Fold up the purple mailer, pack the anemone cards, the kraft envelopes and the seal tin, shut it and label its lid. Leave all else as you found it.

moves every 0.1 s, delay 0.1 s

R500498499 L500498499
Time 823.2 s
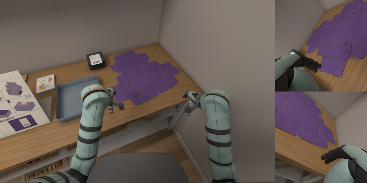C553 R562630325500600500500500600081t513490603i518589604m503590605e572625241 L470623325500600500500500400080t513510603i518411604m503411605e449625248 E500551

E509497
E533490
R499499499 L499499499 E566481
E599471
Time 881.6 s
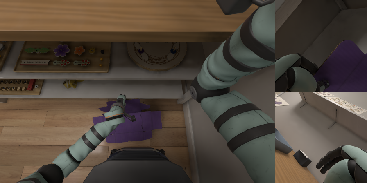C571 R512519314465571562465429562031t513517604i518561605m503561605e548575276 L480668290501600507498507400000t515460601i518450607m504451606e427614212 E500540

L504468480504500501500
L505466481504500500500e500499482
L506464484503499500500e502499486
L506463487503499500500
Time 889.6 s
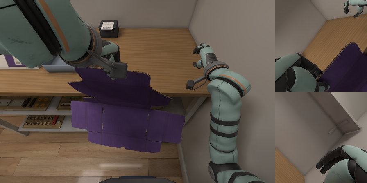C552 R558574347503568573503427568031t513517604i518561605m503561605e571618255 L484552303501600505478505403000t513463604i518452606m504453606e408527291 E500540

Re500501502 L491455501506500499500e494480489
L493458506507500499500e495487492
L497469516507500499500
L502481526507500499500
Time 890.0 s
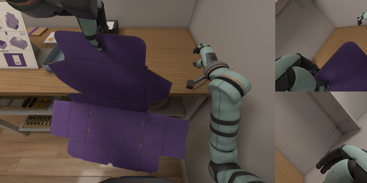C552 R558573347503568573503427568031t513517604i518561605m503561605e571618255 L481533306503599514478514404000t513462604i518452607m504452606e405517286 E500540

L505490531507500499500
L507495532507500499500e511522515
L508499531506500499500e515524516
L510502530505500499500e514525515
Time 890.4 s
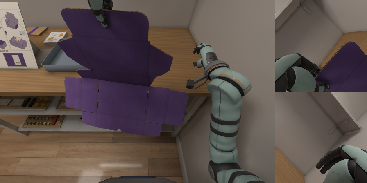C552 R558573347503568573503427568031t513517604i518561605m503561605e571618255 L483529318505597522478522405000t513462604i518451607m504452606e408522290 E500540

L511503528504500499500e515522513
L512505526503500499500e518523513
L513507526503500499500e519523512
L514508525
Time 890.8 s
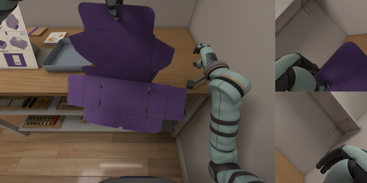C552 R558574347503568573503427568031t513517604i518561605m503561605e571618255 L488531333506596527478527406000t513462604i518451607m504452606e415531296 E500540

L513508523502500500500
L511508522
L509508521
L507508520
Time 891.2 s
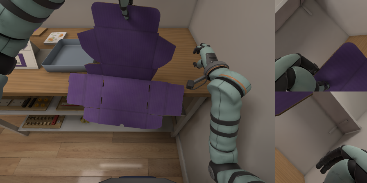C552 R558574347503568573503427568031t513517604i518561605m503561605e571618255 L493535342506596528478529407000t513462604i518451607m504452606e422537299 E500540

L505507518
L504507517500500499500
L504507516
L504506516500500500500
